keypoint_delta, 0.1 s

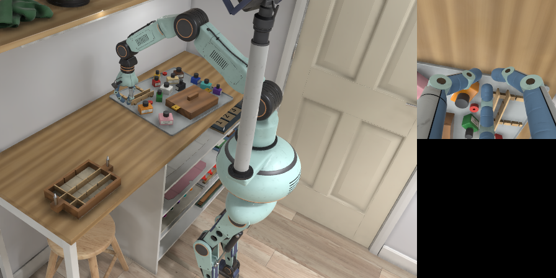R -237 1028 1574, 0 100 -1, -55 1 83, 17, tips 0 -16 147, 14 8 146, -14 9 147. Base. Camera 1115, 8 60 79, 99 -13 0

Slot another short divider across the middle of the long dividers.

R511500564506500502493500503t500500500i500500500m499500500 B500500500
